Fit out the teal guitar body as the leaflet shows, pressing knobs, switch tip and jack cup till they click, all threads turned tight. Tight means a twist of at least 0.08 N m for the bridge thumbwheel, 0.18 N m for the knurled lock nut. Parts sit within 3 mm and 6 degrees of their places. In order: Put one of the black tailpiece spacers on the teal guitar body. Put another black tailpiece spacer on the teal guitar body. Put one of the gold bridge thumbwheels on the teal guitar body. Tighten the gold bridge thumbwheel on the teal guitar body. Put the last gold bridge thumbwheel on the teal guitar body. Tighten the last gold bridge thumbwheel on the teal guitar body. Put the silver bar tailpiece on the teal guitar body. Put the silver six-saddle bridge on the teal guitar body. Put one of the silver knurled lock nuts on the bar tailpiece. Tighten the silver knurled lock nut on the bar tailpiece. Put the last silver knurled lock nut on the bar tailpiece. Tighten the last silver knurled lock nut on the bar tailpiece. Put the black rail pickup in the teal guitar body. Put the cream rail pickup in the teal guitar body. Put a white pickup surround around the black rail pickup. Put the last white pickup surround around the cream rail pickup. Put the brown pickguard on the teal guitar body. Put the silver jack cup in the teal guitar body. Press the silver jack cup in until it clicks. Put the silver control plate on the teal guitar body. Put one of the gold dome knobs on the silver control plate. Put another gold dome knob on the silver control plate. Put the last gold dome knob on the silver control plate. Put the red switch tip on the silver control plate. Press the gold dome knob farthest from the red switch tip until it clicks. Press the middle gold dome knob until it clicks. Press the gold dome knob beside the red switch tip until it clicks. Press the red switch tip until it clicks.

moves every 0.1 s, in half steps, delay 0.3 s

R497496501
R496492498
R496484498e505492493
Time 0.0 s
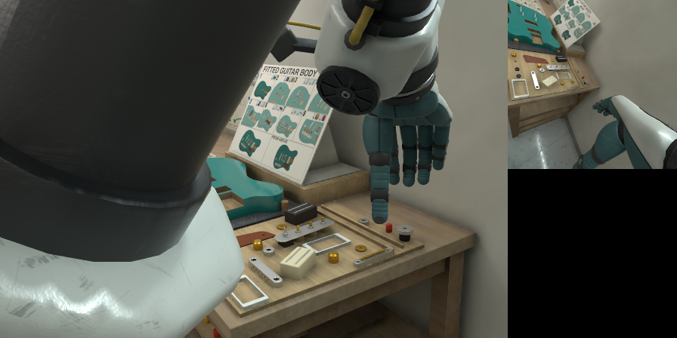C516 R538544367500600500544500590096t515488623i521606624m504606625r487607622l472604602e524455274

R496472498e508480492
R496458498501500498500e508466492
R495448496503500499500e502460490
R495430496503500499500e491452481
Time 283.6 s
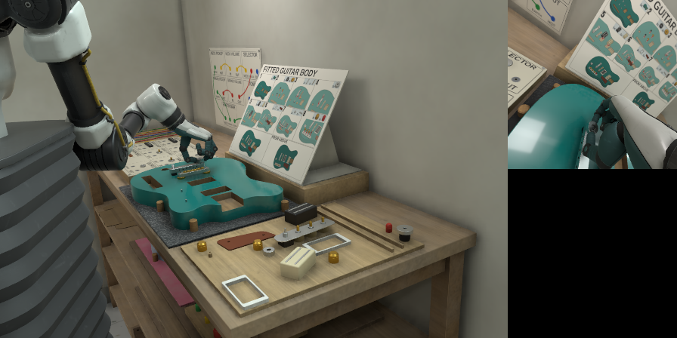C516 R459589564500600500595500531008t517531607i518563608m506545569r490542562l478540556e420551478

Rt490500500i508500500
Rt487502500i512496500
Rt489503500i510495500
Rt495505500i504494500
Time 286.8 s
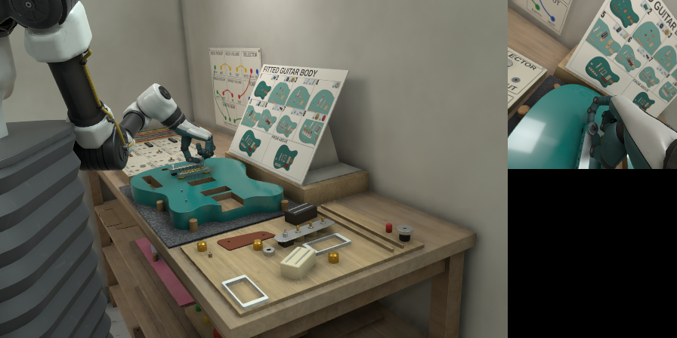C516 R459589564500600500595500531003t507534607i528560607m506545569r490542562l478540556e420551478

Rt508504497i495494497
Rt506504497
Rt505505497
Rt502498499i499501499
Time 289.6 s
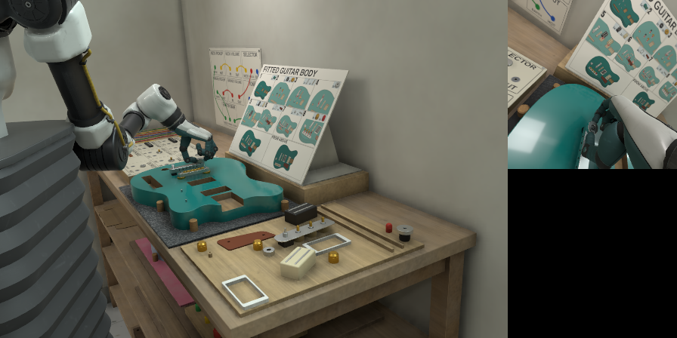C516 R459589564500600500595500531010t518530606i518564607m506545569r490542562l478540556e420551478

Rt487503500i510495500
Rt493504500i505495500
Rt500506500i500493499
Rt505508499i496492498
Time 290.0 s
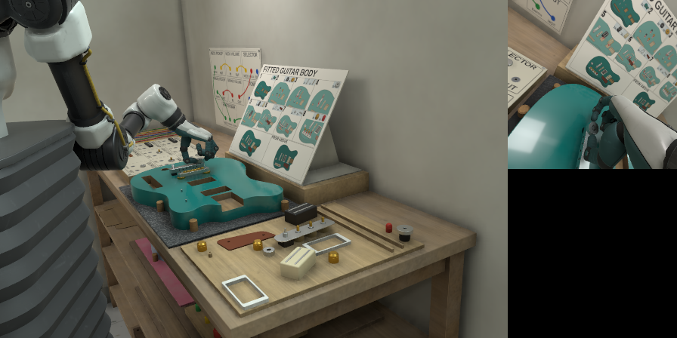C516 R459589564500600500595500531011t509529606i527565607m506545569r490542562l478540556e420551478

Rt507506499
Ri496496498
hold
Rt506504498i496496498
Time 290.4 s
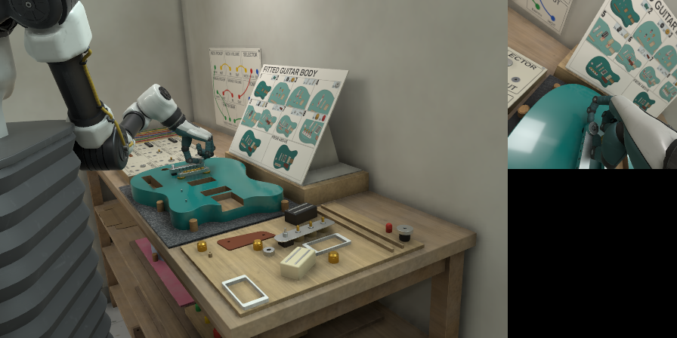C516 R459589564500600500595500531002t506535606i528559607m506545569r490542562l478540556e420551478

Rt507504497i495496497
Rt508503497i494496497
Rt508504497i494496497
Rt507504497i495494497
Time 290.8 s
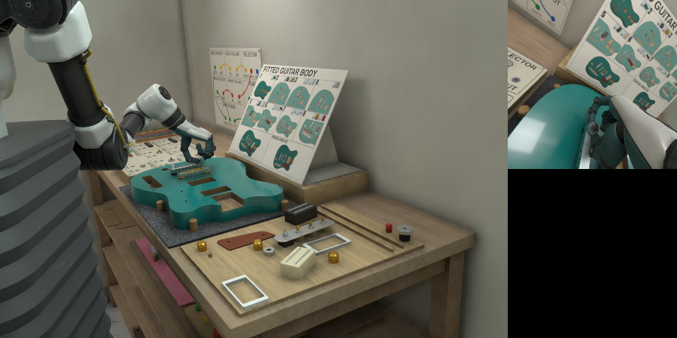C516 R459589564500600500595500531004t508534607i527560607m506545569r490542562l478540556e420551478

Rt506504497
Rt504498499i499499499
R498496499i500502499
Rt502497500i500505500
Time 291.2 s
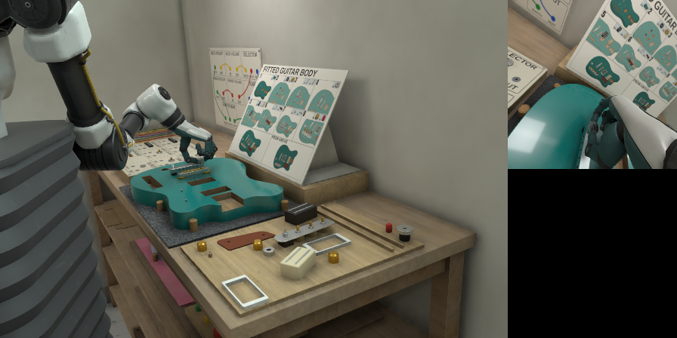C516 R459589564500600500595500531007t516532607i518563608m506545569r490542562l478540556e420551478

Rt499498500
Rt494499500i505502500
Rt488501500i510498500
Rt487503500i512495500
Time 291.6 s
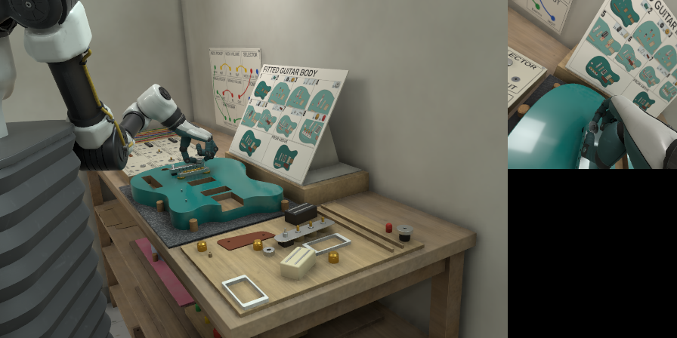C516 R459589564500600500595500531011t519529606i518565607m506545569r490542562l478540556e420551478

Rt491504500i508494500
Rt498505499i502494499
Rt503507499i497493498
Rt505508498i495492497
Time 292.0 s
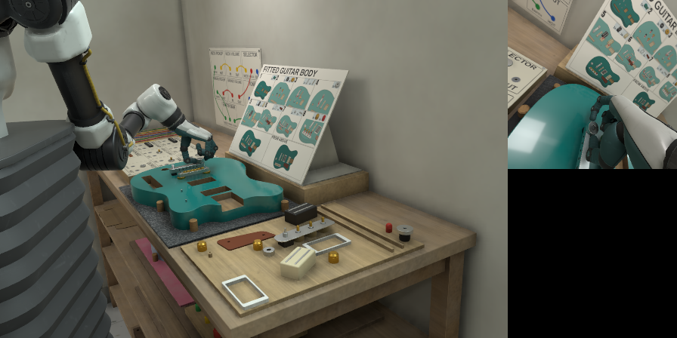C516 R459589564500600500595500531011t508529607i527565607m506545569r490542562l478540556e420551478

Rt505505499i496495498
Rt505504499
Rt506503499i495496498
Rt507503498i495496497
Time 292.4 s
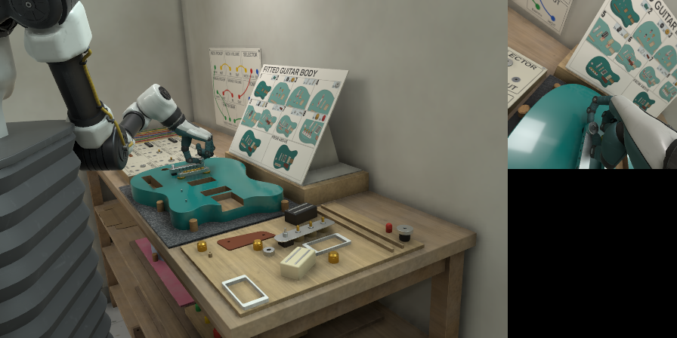C516 R459589564500600500595500531002t506535606i529559607m506545569r490542562l478540556e420551478

Rt508503497i494496497
Rt508503497i494496497
Rt508504497i495495497
Rt507504497i497494497
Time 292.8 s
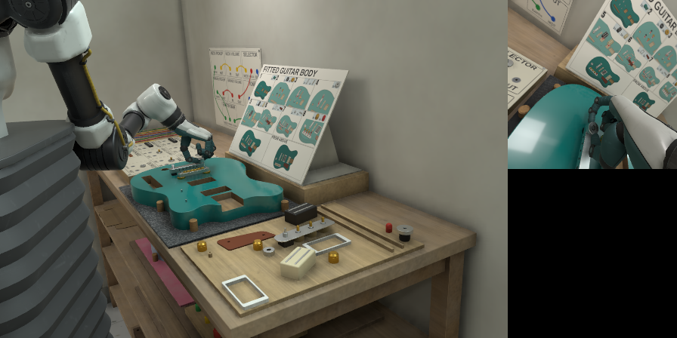C516 R459589564500600500595500531005t510533607i525562608m506545569r490542562l478540556e420551478

hold
Rt502498499i498500499
Rt502497500i499504500
Rt501497500
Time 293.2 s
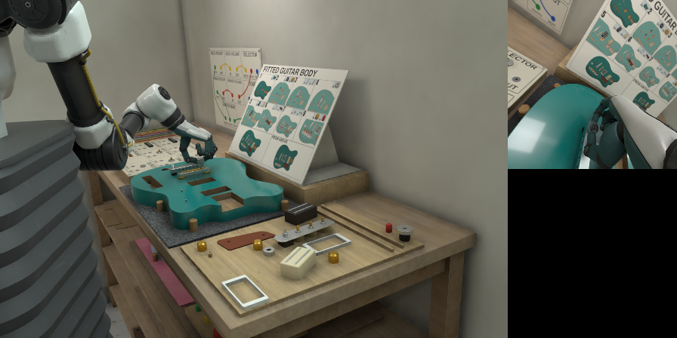C516 R459589564500600500595500531007t517532607i519564608m506545569r490542562l478540556e420551478

Rt496498500i503503500
Rt490500500i508499500
Rt487502500i512496500
Rt489503500i510495500
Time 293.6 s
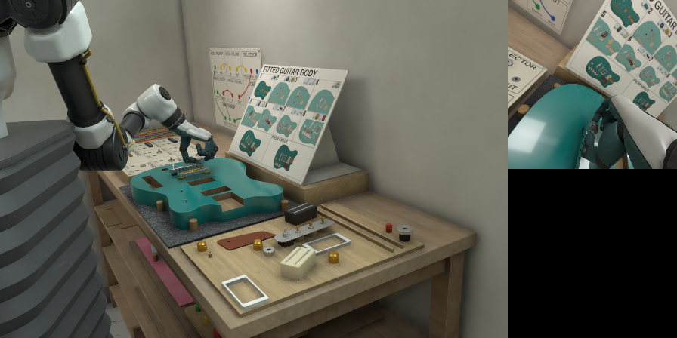C516 R459589564500600500595500531012t519529607i518567607m506545569r490542562l478540556e420551478

Rt495505499i504495499
Rt501507499i498493498
Rt505508499i495492498
Rt506506499i496494498
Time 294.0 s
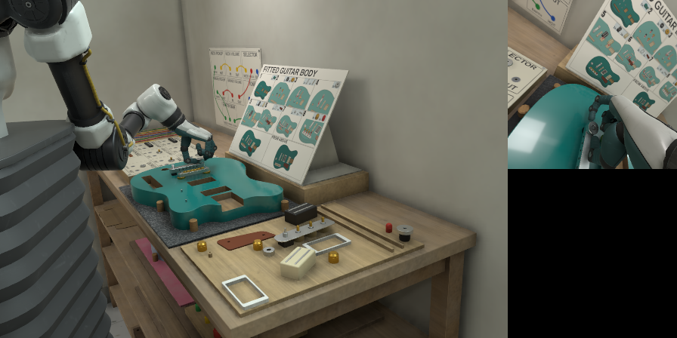C516 R459589564500600500595500531009t506530606i529564608m506545569r490542562l478540556e420551478

Rt505504499
Rt506503498i496496497
Rt507503498i495496497
Rt507503498i494496497
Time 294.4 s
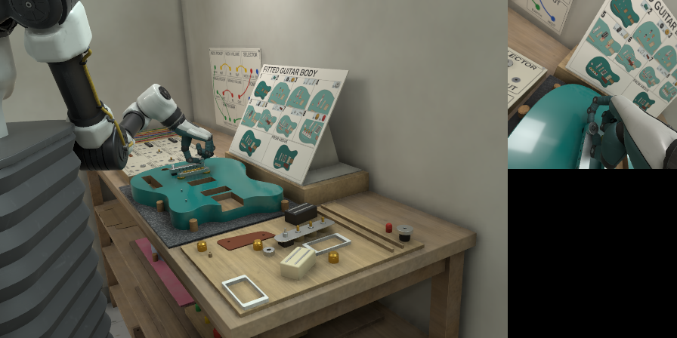C516 R459589564500600500595500531002t506535606i528559607m506545569r490542562l478540556e420551478

Rt508503498i494496497
Rt508503497i494495497
Rt508504497
hold
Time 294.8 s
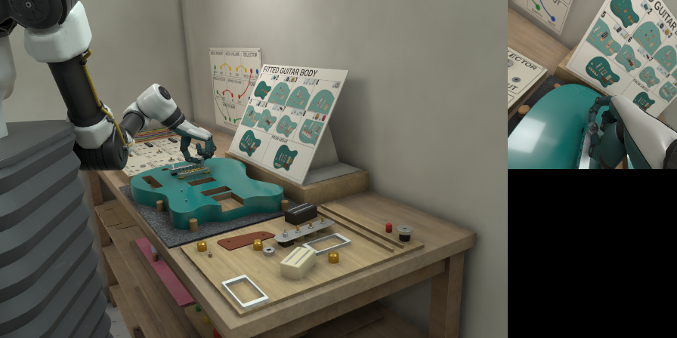C516 R459589564500600500595500531005t510534607i525562608m506545569r490542562l478540556e420551478

Rt503498499i499499499
Rt502497500i499502500
Rt501497500i499504500
Rt498498500i501503500
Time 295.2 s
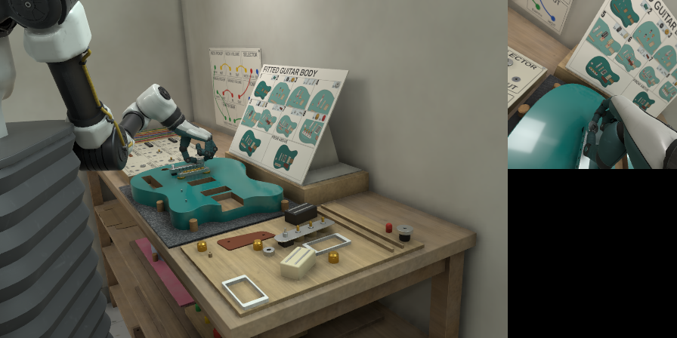C516 R459589564500600500595500531008t517532607i518563607m506545569r490542562l478540556e420551478

Rt493499500i506501500
Rt488501500i511498500
Rt487503500i511496500
Rt492504499i506495499
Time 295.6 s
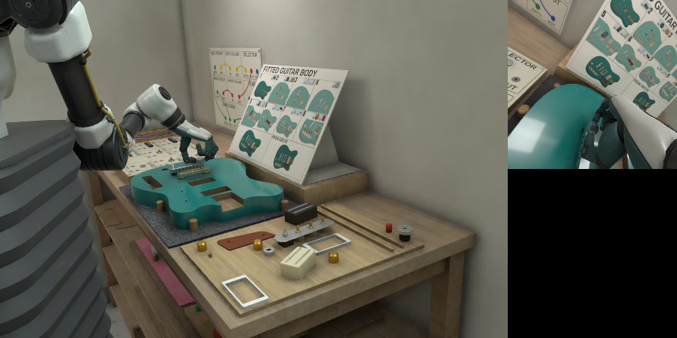C516 R459589564500600500595500531013t517528606i518567607m506545569r490542562l478540556e420551478

Rt499506499i501494498
Rt505508499i497492498
Rt506508499i496492498
Rt505504500i496495499
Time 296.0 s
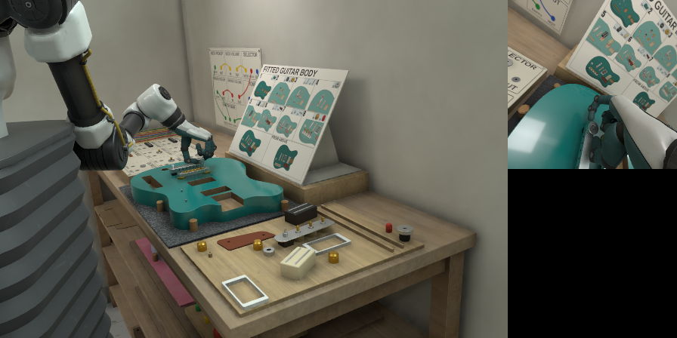C516 R459589564500600500595500531007t504531606i530563607m506545569r490542562l478540556e420551478

hold
Rt506503498i495496497
Rt507503497i495496497
Rt508503497i494496497
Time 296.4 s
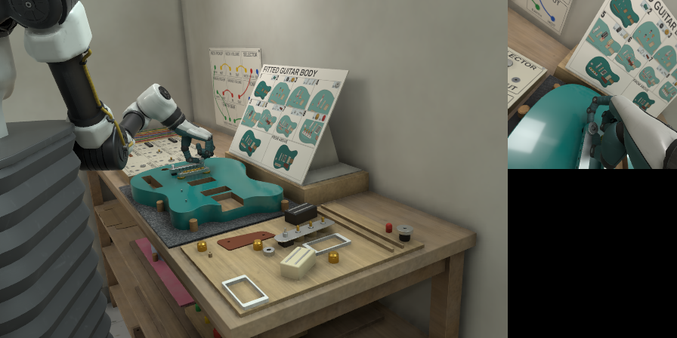C516 R459589564500600500595500531002t507535607i529559607m506545569r490542562l478540556e420551478

Rt508503497i494496497
Rt508504497i495494497
Rt507504497
Ri499493497
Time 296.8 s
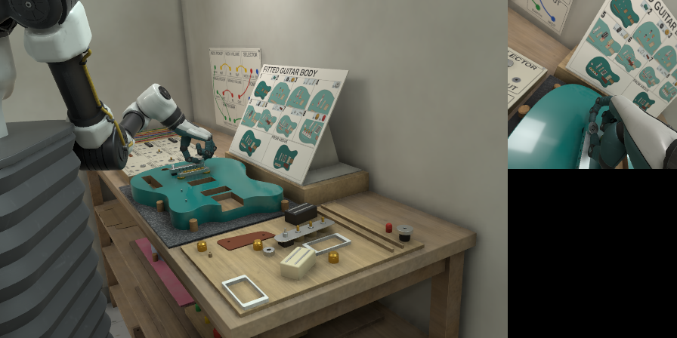C516 R459589564500600500595500531005t511533607i524562608m506545569r490542562l478540556e420551478

Rt502498499i499501499
Rt502497500i499504500
Rt500497500
Rt495498500i504502500
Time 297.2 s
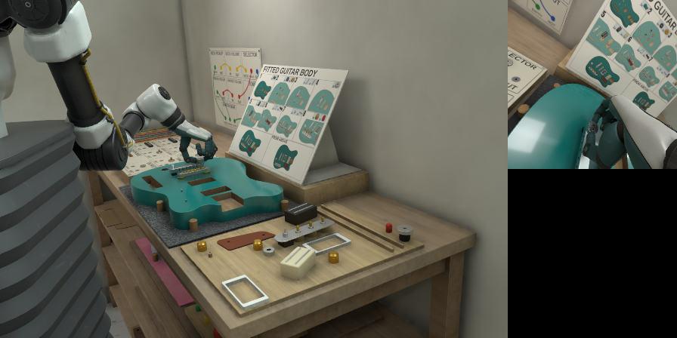C516 R459589564500600500595500531008t518531607i518563607m506545569r490542562l478540556e420551478

Rt489500500i509499500
Rt487502500i512496500
Rt490504500i509495500
Rt496505499i503494499
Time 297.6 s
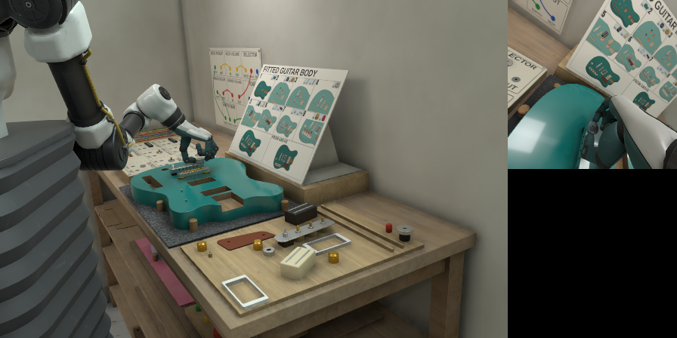C516 R459589564500600500595500531013t516528606i520567607m506545569r490542562l478540556e420551478

Rt503507499i498493498
Rt505508499i495492498
Rt506505499
Ri496496498
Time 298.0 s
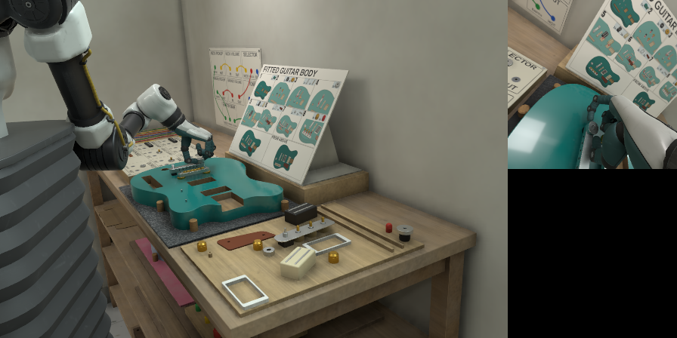C516 R459589564500600500595500531007t504531606i530562607m506545569r490542562l478540556e420551478

Rt506503498i496496497
Rt507503498i495496497
Rt508503498i495496497
Rt508503498i494496497
